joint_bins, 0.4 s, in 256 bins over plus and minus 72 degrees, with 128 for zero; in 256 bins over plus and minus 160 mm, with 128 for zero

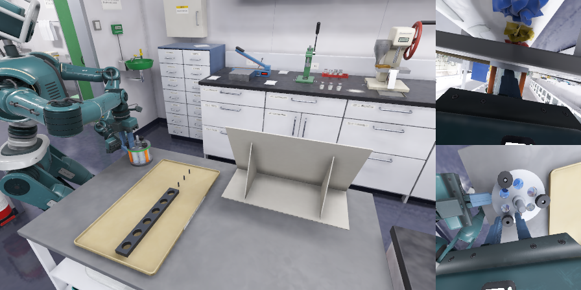R joints 87 59 -95 124 -96 84 -159, 367 -219 100, 0 0 -100, 71 -71 0, 28. L joints 82 -3 -133 103 -19 -54 -59, 376 -175 25, 53 -75 -39, 82 57 1, 0. Torso joints 378. Base. Camera 388 -1202 592, 33 81 -49, 92 -38 -2

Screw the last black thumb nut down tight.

125 128 131 128 127 130 187 33 128 128 128 128 128 128 128 1 128 128 128 128
